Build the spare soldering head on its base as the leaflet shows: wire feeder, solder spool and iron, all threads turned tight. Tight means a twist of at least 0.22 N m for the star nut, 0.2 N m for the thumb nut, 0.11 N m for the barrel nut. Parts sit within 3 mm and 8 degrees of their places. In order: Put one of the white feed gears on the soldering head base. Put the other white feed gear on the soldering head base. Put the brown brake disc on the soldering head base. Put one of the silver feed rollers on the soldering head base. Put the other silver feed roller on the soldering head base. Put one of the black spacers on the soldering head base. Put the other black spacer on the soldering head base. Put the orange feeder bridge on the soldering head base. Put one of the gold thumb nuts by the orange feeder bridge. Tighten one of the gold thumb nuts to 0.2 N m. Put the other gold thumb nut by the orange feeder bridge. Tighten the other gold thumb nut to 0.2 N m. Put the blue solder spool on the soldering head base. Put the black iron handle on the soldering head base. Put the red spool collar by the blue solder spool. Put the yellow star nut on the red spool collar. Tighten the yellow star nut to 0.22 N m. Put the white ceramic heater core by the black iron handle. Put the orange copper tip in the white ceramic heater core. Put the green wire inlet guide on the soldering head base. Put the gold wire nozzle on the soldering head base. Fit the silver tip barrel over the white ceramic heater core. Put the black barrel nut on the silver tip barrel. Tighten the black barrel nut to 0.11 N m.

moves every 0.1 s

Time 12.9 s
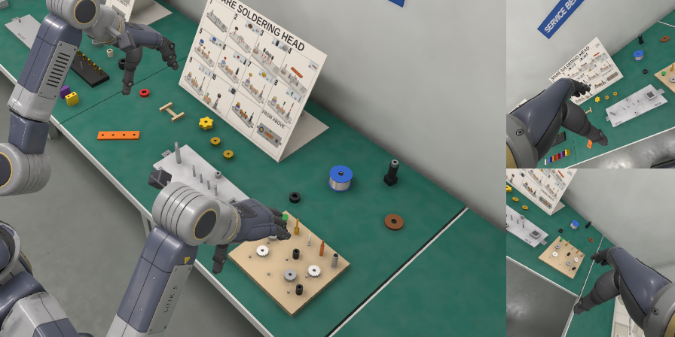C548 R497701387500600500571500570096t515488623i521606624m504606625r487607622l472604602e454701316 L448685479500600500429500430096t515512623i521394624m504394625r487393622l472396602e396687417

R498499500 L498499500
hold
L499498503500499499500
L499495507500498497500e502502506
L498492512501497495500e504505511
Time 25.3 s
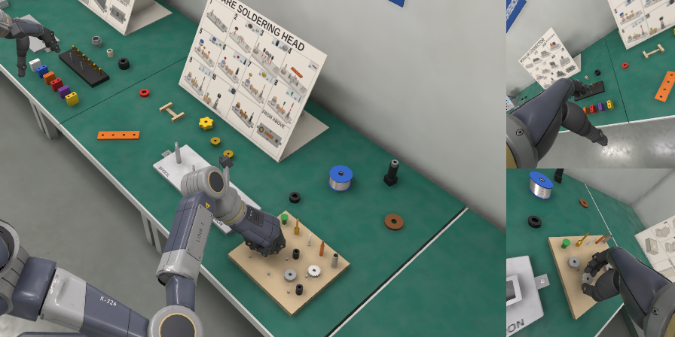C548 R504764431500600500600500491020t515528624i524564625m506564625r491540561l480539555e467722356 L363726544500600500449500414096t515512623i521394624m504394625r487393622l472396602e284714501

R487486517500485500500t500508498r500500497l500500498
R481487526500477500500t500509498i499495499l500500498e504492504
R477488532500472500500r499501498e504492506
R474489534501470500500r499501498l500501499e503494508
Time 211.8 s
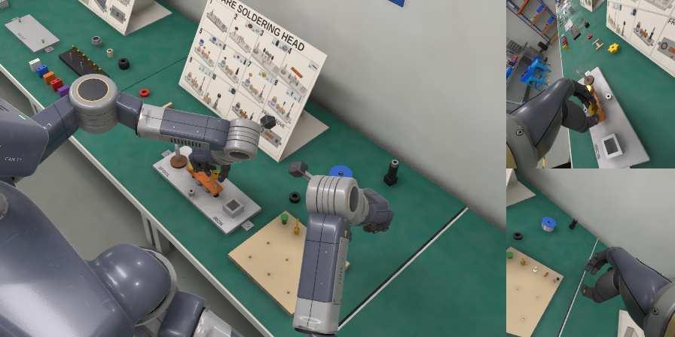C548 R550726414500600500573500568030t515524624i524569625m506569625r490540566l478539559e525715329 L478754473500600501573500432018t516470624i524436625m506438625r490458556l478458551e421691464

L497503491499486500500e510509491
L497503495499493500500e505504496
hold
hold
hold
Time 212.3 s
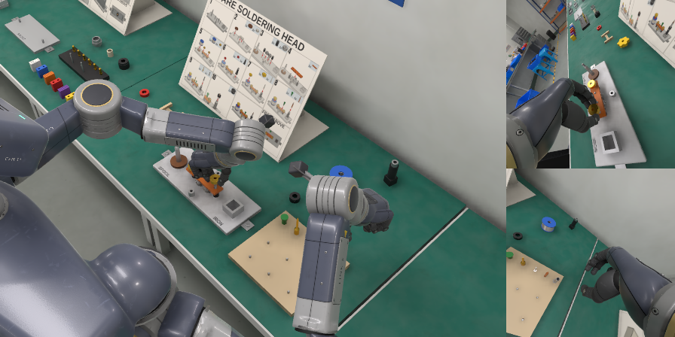C548 R550726414500600500573500568030t515524624i524569625m506569625r490540566l478539559e525715329 L477755472500600500579500439018t516470624i524436625m506438625r490458556l478458551e423693463

L499500500500500501500
L499501499500500502500
L499502499
L499503500
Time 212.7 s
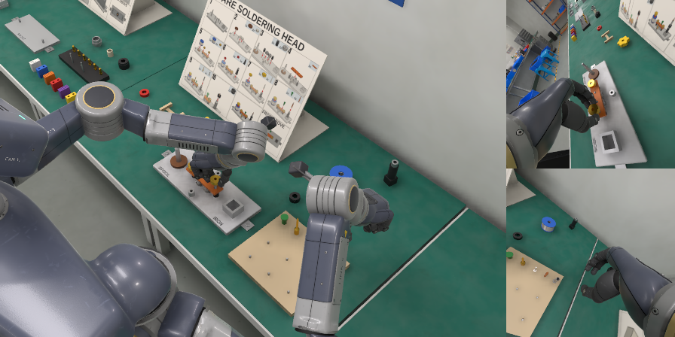C548 R550726414500600500573500568030t515524624i524569625m506569625r490540566l478539559e525715329 L477756471498600500579501439018t516470624i524436625m506438625r490458556l478458551e424694461

L498504500
L498504499t502487497r500499500
L498504499
L499504500
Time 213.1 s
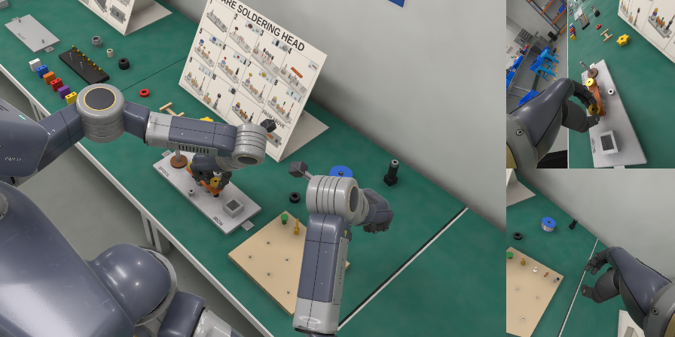C548 R550726414500600500573500568030t515524624i524569625m506569625r490540566l478539559e525715329 L477758471498600500579501439018t516470624i524436625m506438625r490457556l478458551e424695461

L499504500
L499504500
L499503500
L499499500
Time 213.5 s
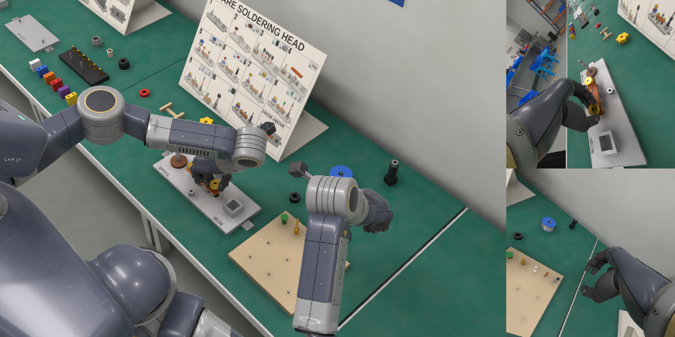C548 R550726414500600500573500568030t515524624i524569625m506569625r490540566l478539559e525715329 L477759471498600500579501439018t516470624i523436625m506438625r490457556l478458551e424696461

hold
hold
hold
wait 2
L499499501500523500500
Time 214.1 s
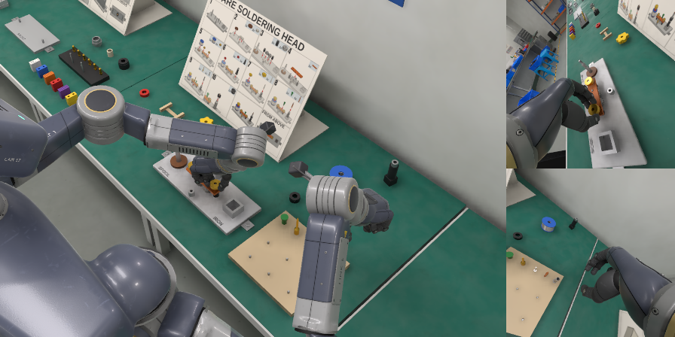C548 R550726414500600500573500568030t515524624i524569625m506569625r490540566l478539559e525715329 L477759471498600500576501435018t516470624i523436625m506438625r490457556l478458551e424696461

L499499501500546499500t501485495i499507498m499508497e476488525
L498499501500553498500t501484495i499508498
L499499501500554499500e465484527
L499499501500554499500e462483525
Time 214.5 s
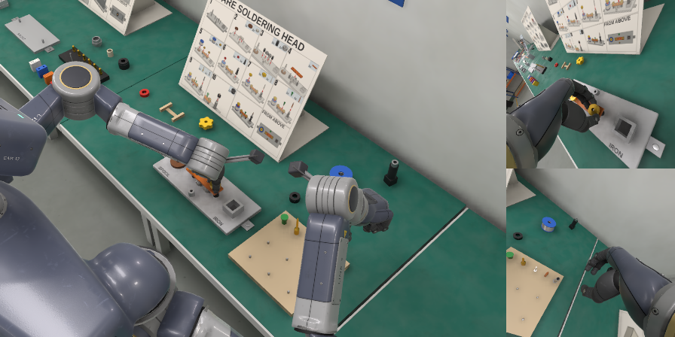C548 R550726414500600500573500568030t515524624i524569625m506569625r490540566l478539559e525714328 L477759472499600500505500400017t516470624i523437625m505439625r490457556l478458551e411690473

L499499501500553499500e457486524
L499499500500553499500e455490521
L499499500500553499500e453492518
L499499500500550499500
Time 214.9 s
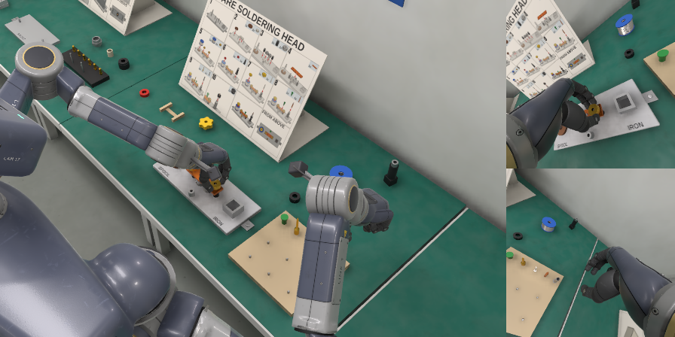C548 R550726414500600500573500568030t515524624i524569625m506569625r490540566l478539559e525715329 L477759472500600500431500427017t516470624i523437625m505439625r490457556l478458551e391685482

L499500500499547500500e466493508
L499500500499541500500e475490504
L498499500500534499500
L499499500500531499500
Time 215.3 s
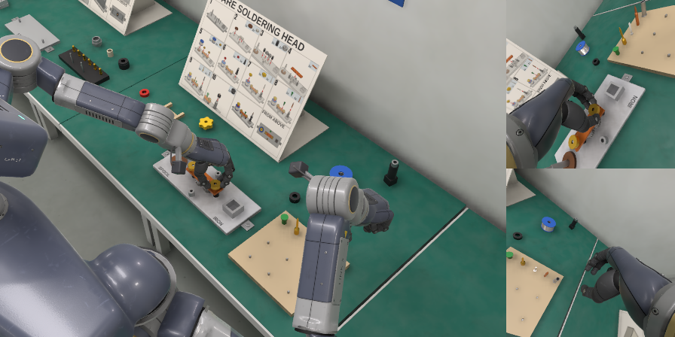C548 R550726414500600500573500568030t515524624i524569625m506569625r490540566l478539559e525715329 L477759472500600500402500478017t517470624i524436625m505439625r490457556l478458551e379682484

L499499500499530500500
L499499500500529500500
L499499500500530499500e495539502
L499499500500531499500e500547499
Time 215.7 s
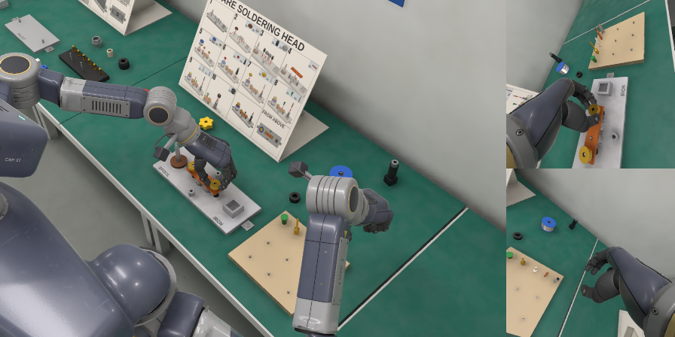C548 R550726414500600500573500568030t515524624i524569625m506569625r490540566l478539559e525715329 L477759472500600499403500523017t517470624i524436625m505439625r490457556l478458551e376694485

L500499500500535499500t499484495m500506498e512552493
L499499500500542500500e527541489
L499500500500548500500
L499500499501552500500
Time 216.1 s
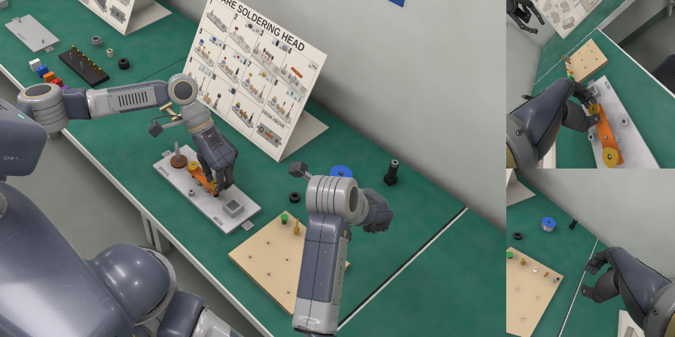C548 R550726414500600500573500568030t515524624i524569625m506569625r490540566l478539559e525715328 L477759472500600499438501578017t517470624i524436625m505438625r490457556l478458551e386710482

L499500499501552500500
L499500500501550500500e560481475
L499500500501545500500
L499499500501527500500
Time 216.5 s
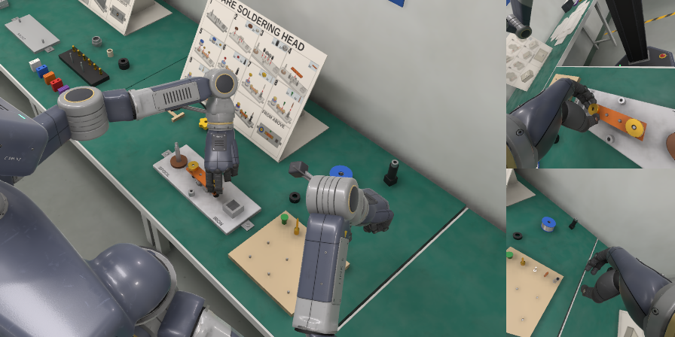C548 R550726414500600500573500568030t515524624i524569625m506569625r490540566l478539559e525714328 L478759472500600499503501600017t516470624i524436625m505439625r490457556l478458551e411705472

L498499500
hold
Lt498485495m501507497
Lt499489496i499507498m501506497
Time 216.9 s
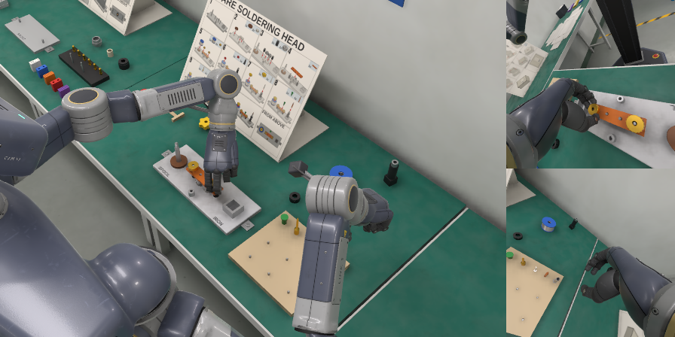C548 R550726414500600500573500568030t515524624i524569625m506569625r490540566l478539559e525714328 L478759472500600499506501600017t515470624i524436625m506438626r490457556l478458551e413704470

Lt500496499i500502499m500502499
Lt501501500i500499500m499500500
Lt501502500i500498500m499498500
Lt500503500i500497500m499497500
Lt500504500i500496500m500496500
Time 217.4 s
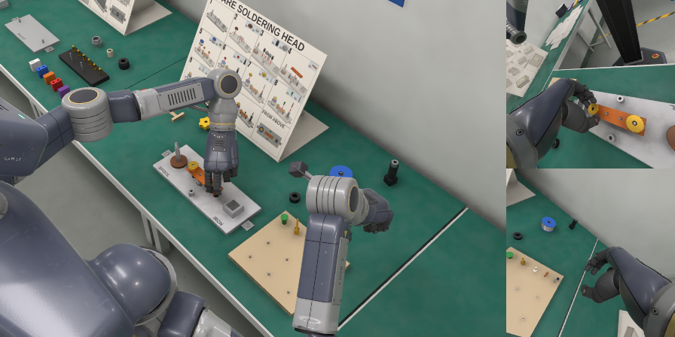C548 R550726414500600500573500568030t515524624i524569625m506569625r490540566l478539559e525714328 L478759472500600500506500600022t516472624i524434625m505435626r490457556l478458551e413704470

Li500496500m500493500r500502503l500502504
Li500498500m501495500r500503504l500501503
Lt499502500r500501505l501502506
Lm501500500r500501503l501500503
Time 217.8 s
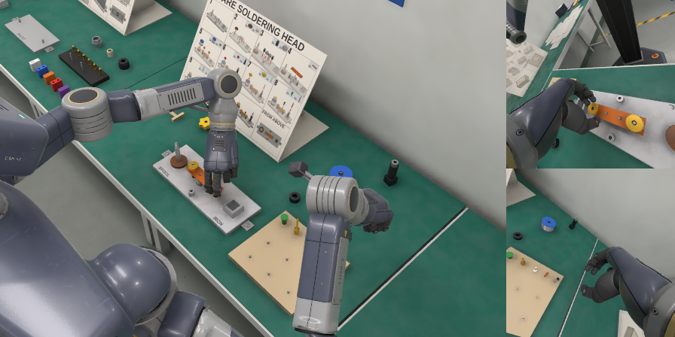C548 R550726414500600500573500568030t515524624i524569625m506569625r490540566l478539559e525714328 L478759472500600500506500600030t516475624i524430625m506429626r490460560l478460554e413704470

L498500499500497500500r500500502l500500503
L498500499500480500500r500500502l500500502e476505516
L498499500500463500500r500500502
L497499500500453500500r500500502e445513526
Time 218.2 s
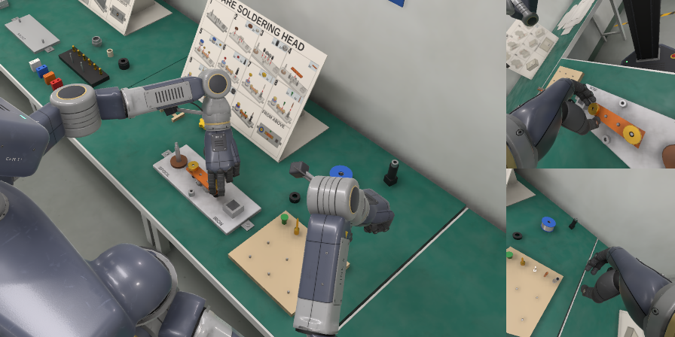C548 R550726414500600500573500568030t515524624i524569625m506569625r490540566l478539559e525715328 L478760472499600500477499597031t515476624i524430625m506430626r490459563l478460558e403706476

L498499499500449499500r500500502l501500501e442511521
L498498499500449499500r500500502e448503516
L499498499499451499500r500500502
L499499499499455499500l500501501
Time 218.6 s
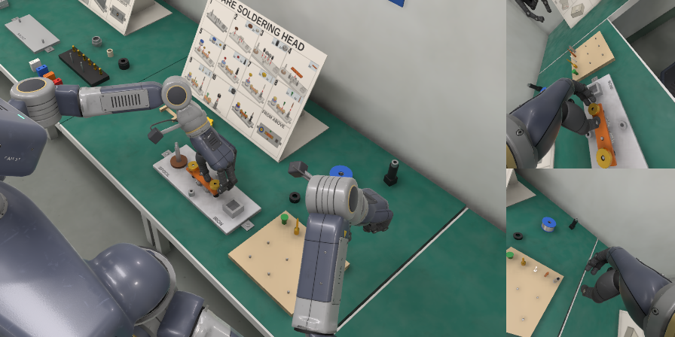C548 R550726414500600500573500568030t515524624i524569625m506569625r490540566l478539559e525715328 L477759472499600500416499554031t515476624i524430625m506430626r490460565l479460559e380708483

L499499499500460499500e477482506
L498499499500463499500
L498499499500465499500e496485502
L499499499500465500500
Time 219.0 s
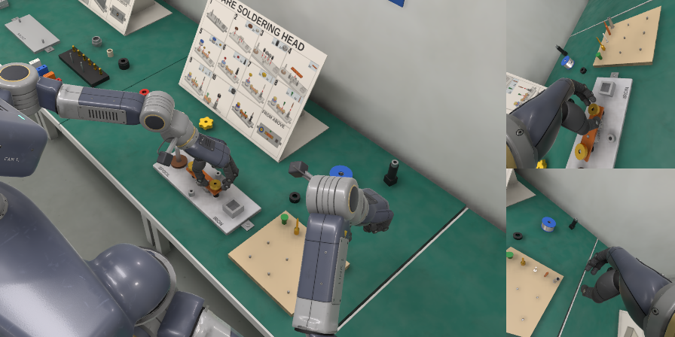C548 R550726414500600500573500568030t515524624i524569625m506569625r490540566l478539559e525715329 L477759472500600500400500498031t515476624i524430625m506430626r490460566l479461560e374700485

L499500499500465500500
L499500499500464500500
L499499500500459500500e525501496
L500499500500454500500e535502493
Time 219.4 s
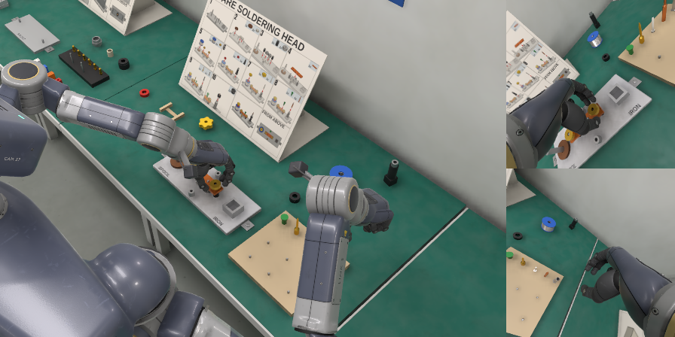C548 R550726414500600500573500568030t515524624i524569625m506569625r490540566l478539559e525715329 L477759472500600500417500444031t515476624i524430625m506430626r490460566l479461560e381698485

L500499500500450500500e543502489
L499499500500448500500
L499499500501447500500e550506479
L499500500500446501500
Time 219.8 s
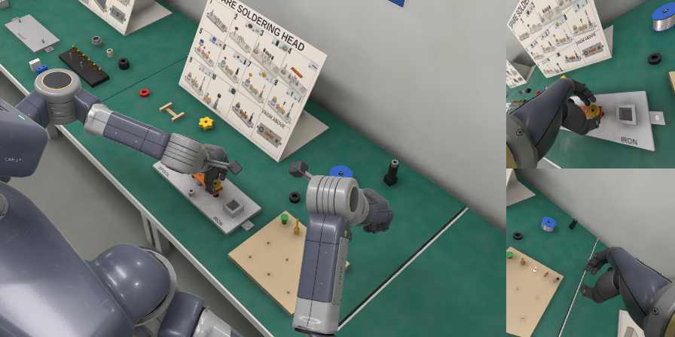C548 R550726414500600500573500568030t515524624i524569625m506569625r490540566l478539559e525715329 L477759472501600500480501402031t515476624i524430625m506430626r490460566l479461560e400700478

L498500499500446501500e545510472
L497501499500446502500e540504471
L497501498499446501500e538489471
L498500498500450500500e533488472
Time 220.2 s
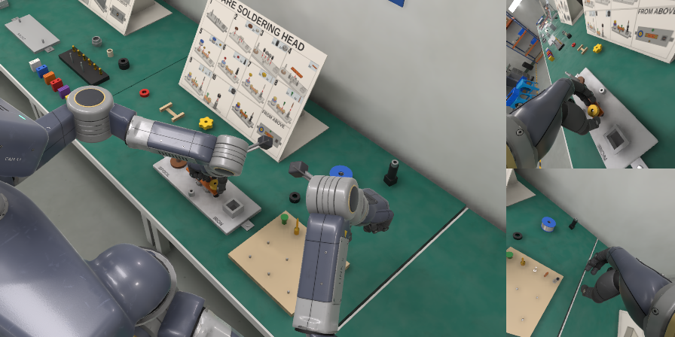C548 R550726414500600500573500568030t515524624i524569625m506569625r490540566l478539559e525715329 L477760472500600500559500419031t515476624i524430625m506430626r490460566l479461560e418700467

L499498499500470500500
hold
L498499500500499500500
L498499500
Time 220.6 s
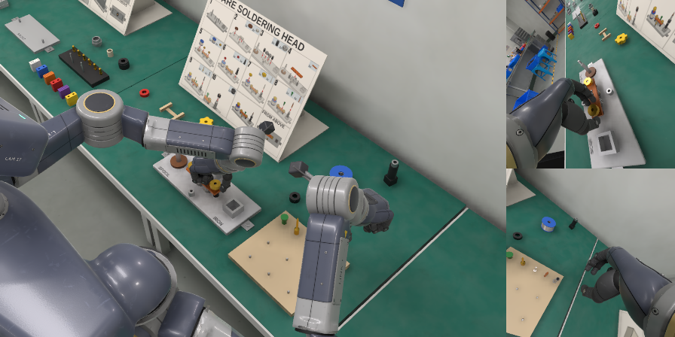C548 R550726414500600500573500568030t515524624i524569625m506569625r490540566l478539559e525714329 L477759472500600500579500438031t515476624i524430625m506430626r490460566l479461560e423700462

Lt500497501i500504500m500505500
L499500500500500500500t500496501i500505500m500506500
Lt500496500m500506500
Lt500494500i500505500m500506500
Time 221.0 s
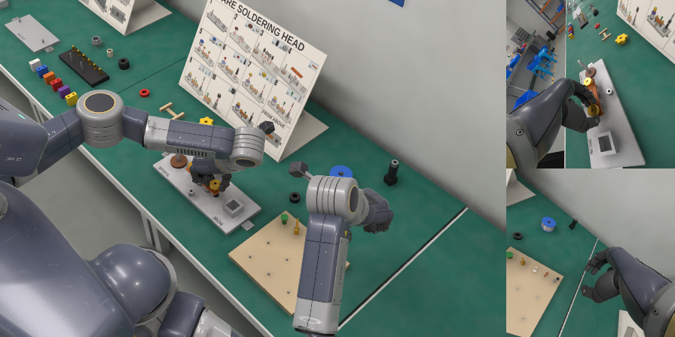C548 R550726414500600500573500568030t515524624i524569625m506569625r490540566l478539559e525714329 L477759472500600501579500438023t515473625i524435625m506435626r490460566l479461560e423700462

Lt500494500i500505500m500506500
Lt500500499i500505500m500501499
Lt500497499i500501500m500503499
Lt500490498i499503499m500506498r500500499l500500499
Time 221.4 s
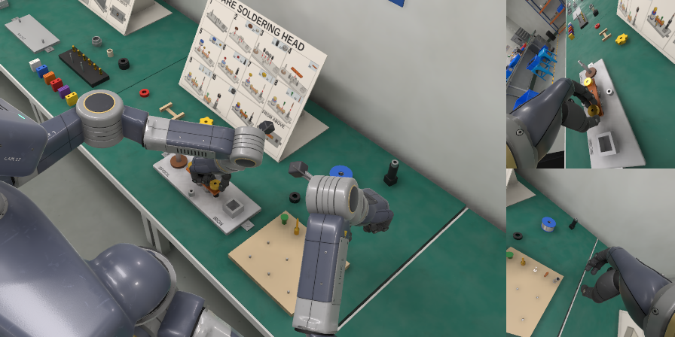C548 R550726414500600500573500568030t515524624i524569625m506569625r490540566l478539559e525714329 L477759472500600501579501438020t515473625i524438626m506437626r490460566l479461560e423700462

Lt501483496i498505498m499509497r500500497l501500497
L499499499t502479494i498508497m499510496
L499499499500503500500r500500497l501499497
L499499500500522500500t501481494i499509497m500511495r500500497l501499497
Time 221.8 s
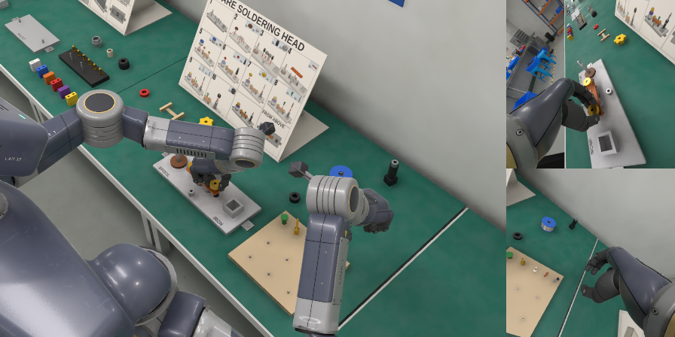C548 R550726414500600500573500568030t515524624i524569625m506569625r490540566l478539559e525714329 L477759472500600500574501433017t516470625i524438625m506437626r490460563l479461556e423700462

L498499500500544500500e477490523
L498499500500552499500r500500497l500500498
L498499500500553500500m500510496r500499497l500500498e466484527
L499499500500553500500
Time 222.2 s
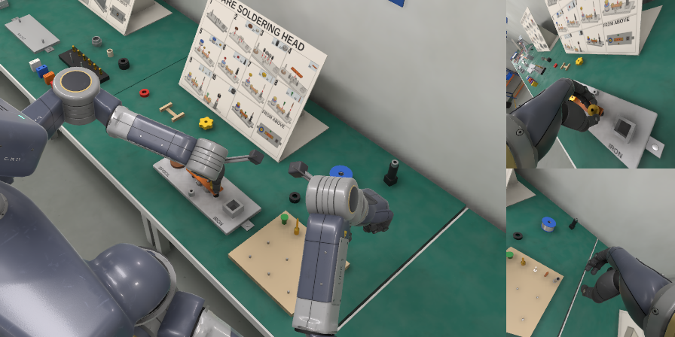C548 R550726414500600500573500568030t515524624i524569625m506569625r490540566l478539559e525715328 L477759472500600501504501400017t516471625i524438625m506438626r490459559l479460553e410694473

L499499500500552500500r500499497l500499498e457487524
L498499500499552500500
L498499500499552500500e453494518
L499499500500549499500t500481494r500499499l500499499
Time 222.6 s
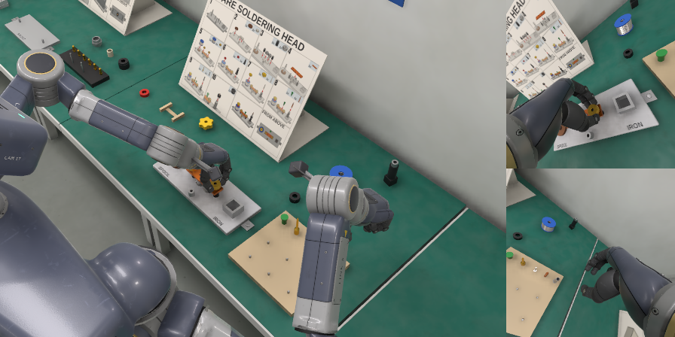C548 R550726414500600500573500568030t515524624i524569625m506569625r490540566l478539559e525714328 L477759472499600500431500428017t516470625i524438625m506438626r490459557l479459552e390690482

L499499500500545499500e466493508
L498499500499540499500e475489504
L498499501499534499500r499499499
L499499501499531500500
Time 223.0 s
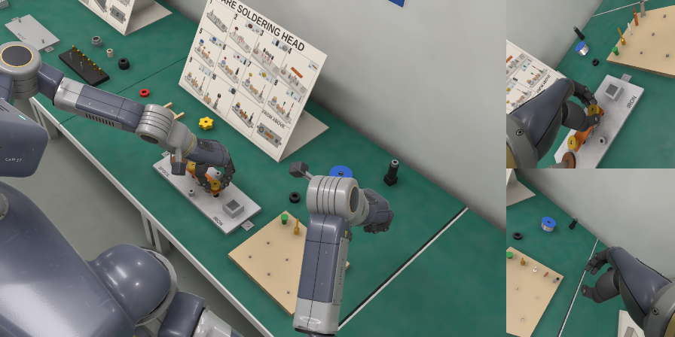C548 R550726414500600500573500568030t515524624i524569625m506569625r490540566l478539559e525715328 L477759472500600500402500479017t515470625i524438625m506437626r490458556l478459551e378687485

L499499501499531500500
L499499501499531499500
L499499501499530499500
L499499501499531500500e506536497
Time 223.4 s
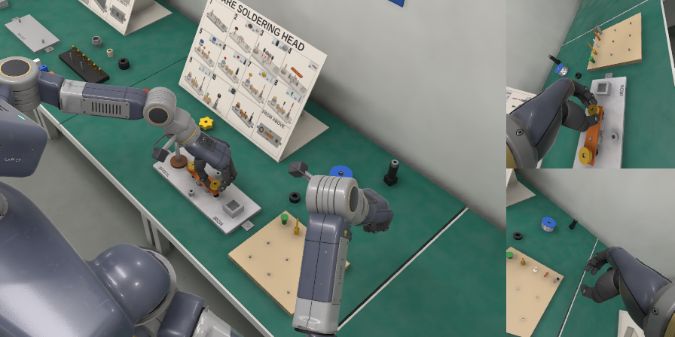C548 R550726414500600500573500568030t515524624i524569625m506569625r490540566l478539559e525715329 L477759472500600500403500526017t516470625i524438625m506437626r490457556l478459551e375697485

L500498501500537500500e517543493
L499499501499543500500e529537489
L499499501499548500500
L499500501499551501500
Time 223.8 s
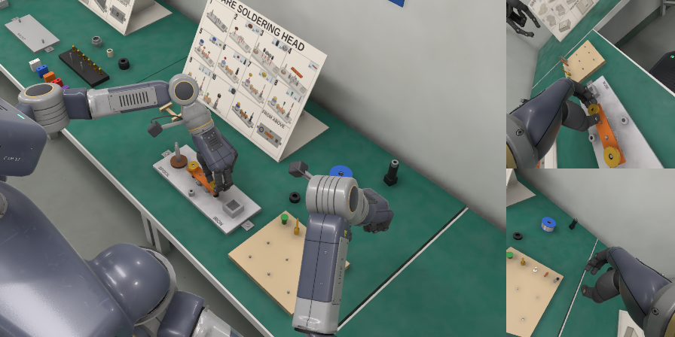C548 R550726414500600500573500568030t515524624i524569625m506569625r490540566l478539559e525714328 L477760472500600500442500581017t516470624i524437625m506437626r490457556l478459551e386710482

L499500500499552501500e561488479
L499500500500550501500t499483495e562480473
L499499500500541500500
L499499500499522500500
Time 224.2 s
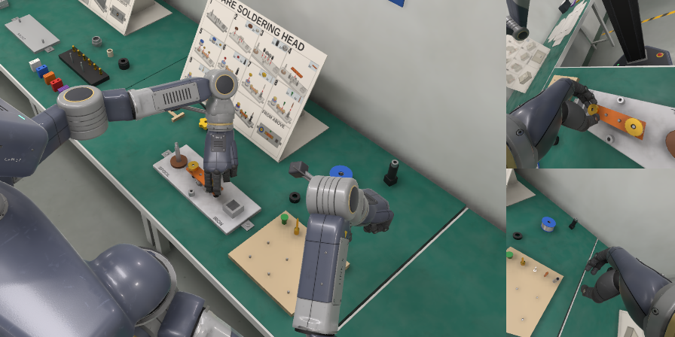C548 R550726414500600500573500568030t515524624i524569625m506569625r490540566l478539559e525715329 L477760472501600500504500600017t516470625i524437625m506437626r490457556l478459551e410704472

hold
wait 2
Lt499489497i499506498m500507497
Lt500498500i500501500m500501500
Lt500501500i500499500m500499500
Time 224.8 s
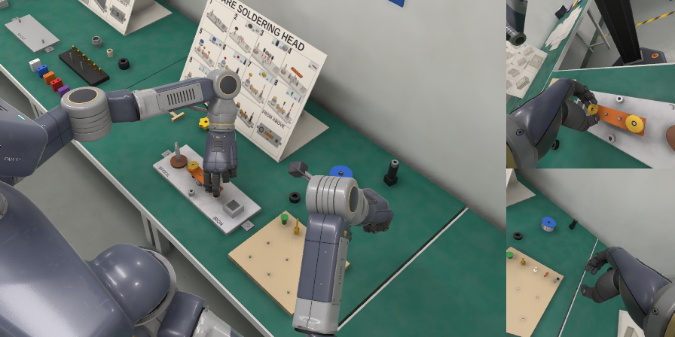C548 R550726414500600500573500568030t515524624i524569625m506569625r490540566l478539559e525715329 L477759472500600499507501600019t516471625i525436626m507436626r490457556l478459551e413704470

Lt500503500i500498500m500498500
Lt500504500i500497500m500497500
Lt500506500i500494500m500494500r500501501l500501501
Lt500504500i499494500m500494499r501503503l501502503
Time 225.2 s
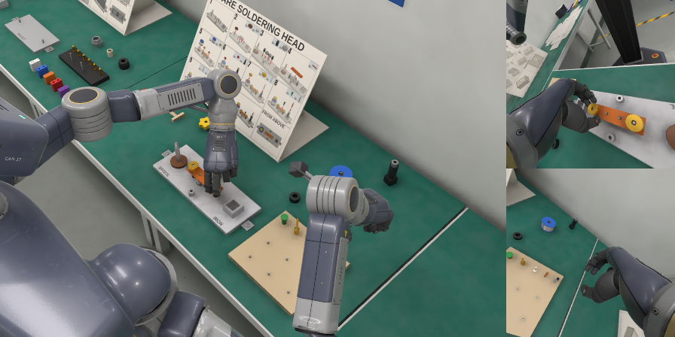C548 R550726414500600500573500568030t515524624i524569625m506569625r490540566l478539559e525715329 L477760472500600499506501600029t516475625i525432626m507431627r490458556l478459551e413704470

Li499497500m500497499r500502506l501502506
Lm500500499r500501504l500500504
Lt499500500r500500503l500500503
L498499499r500500502l500500502
Lr500500502
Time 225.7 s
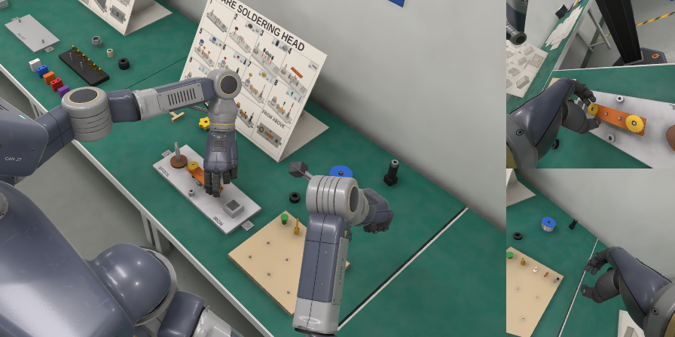C548 R550726414500600500573500568030t515524624i524569625m506569625r490540566l478539559e525715328 L477760472500600499506501600032t515477625i524430626m507430625r490460562l478460557e413704470

L498499499501492500500r500500502l500500502
L498500500501473500500r500500502e467507521
L498500500500457500500r500500502
L497499500499450500500r500500502l501500501e443512524
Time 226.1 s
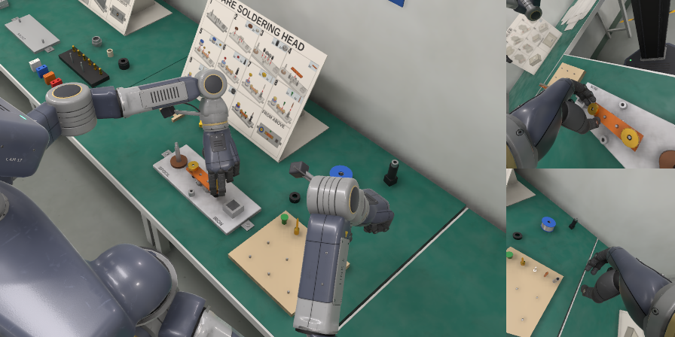C548 R550726414500600500573500568030t515524624i524569625m506569625r490540566l478539559e525715329 L477760472499600501469499595032t515477625i524430626m507430625r490460565l478460559e400707478

L498498500499448499500
L499498499500450499500e452501513
L499499498500453499500
L499499499500458499500e473485507
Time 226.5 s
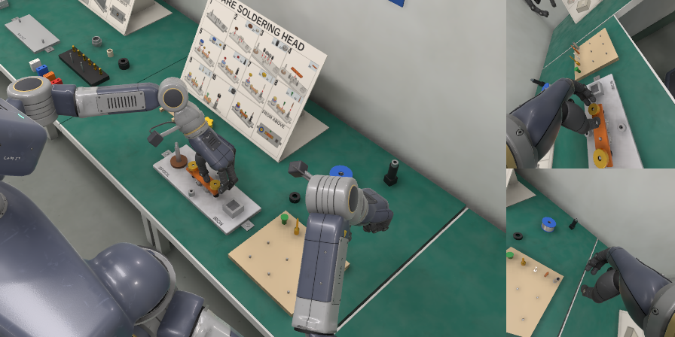C548 R550726414500600500573500568030t515524624i524569625m506569625r490540566l478539559e525715328 L477759472499600500412499548032t515477625i524430626m507430625r490460566l479461559e379707484

L499499499500463499500
L499499499500465499500
L499500499499466499500e498484502
L499500499499466500500
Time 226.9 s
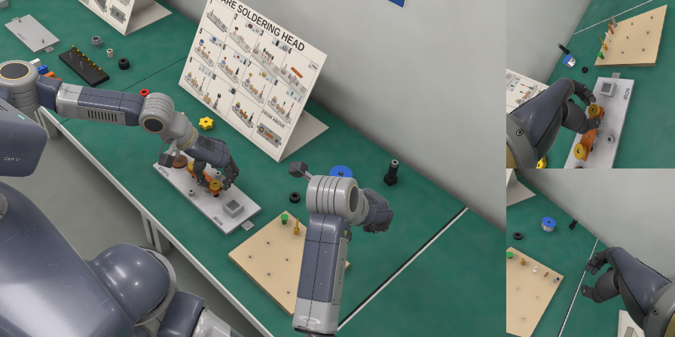C548 R550726414500600500573500568030t515524624i524569625m506569625r490540566l478539559e525715329 L477760472500600500400500495032t515477625i524430626m507430625r490460566l479461559e374698485

L499499500500466500500
L499498500500463500500
L499500499500458500500
L500500499500454500500
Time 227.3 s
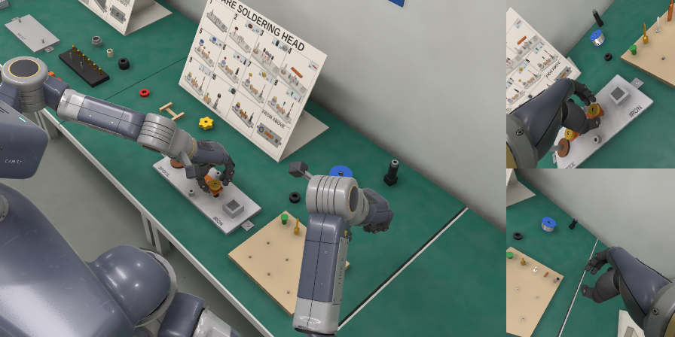C548 R550726414500600500573500568030t515524624i524569625m506569625r490540566l478539559e525715329 L477759472500600500419500441032t515477625i524430626m507430625r490460566l479461559e382697484

L500499500500450500500e543506488
L499499500500447500500e548505483
L498500500500446501500
L498501499500446501500e546511475
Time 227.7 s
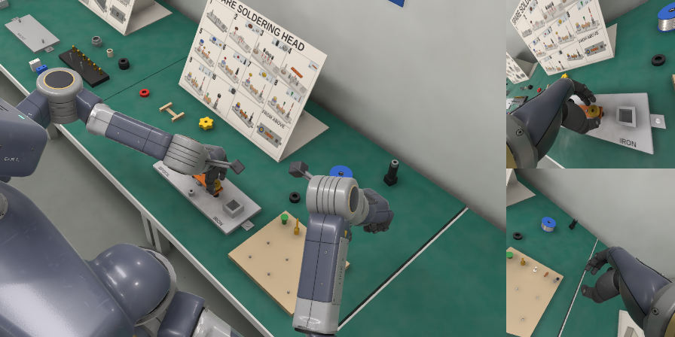C548 R550726414500600500573500568030t515524624i524569625m506569625r490540566l478539559e525715329 L477759472501600500485500401032t515477625i524430626m507430625r490460566l479461559e401700478

L498501499500446501500
L498501499500447502500e542500470
L498501498499447501500e537486471
L499498499500453500500e531489473
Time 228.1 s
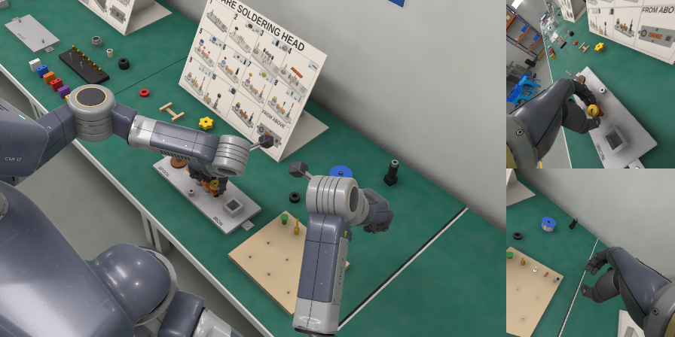C548 R550726414500600500573500568030t515524624i524569625m506569625r490540566l478539559e525715329 L477760472500600500562500422032t515477625i524430626m507430625r490460566l479461559e419699466

L498498499500474500500
L498499499500493500500
L498500500
hold
